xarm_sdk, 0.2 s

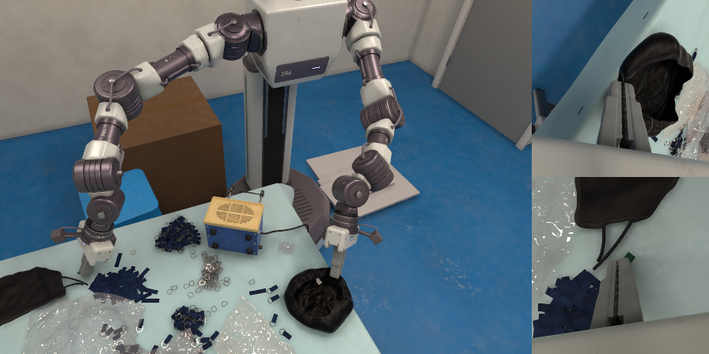R 440 -743 0, 13 -49 -86, -96 -26 0, 1. L 686 -159 9, 51 -34 -79, 37 -74 56, 2. Camera 1033 -506 818, -65 28 -71, 38 93 2
right.set_servo_cartesian([440.1, -742.9, 0.3, 180.0, -30.6, -74.6])
right.set_gripper_position(10)
left.set_servo_cartesian([686.4, -159.0, 9.0, 144.6, -14.7, 36.4])
left.set_gripper_position(18)

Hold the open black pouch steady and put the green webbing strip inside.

right.set_servo_cartesian([440.2, -743.5, -1.0, 180.0, -30.6, -74.7])
right.set_gripper_position(3)
left.set_servo_cartesian([686.4, -159.1, 8.5, 144.6, -14.7, 36.5])
left.set_gripper_position(0)
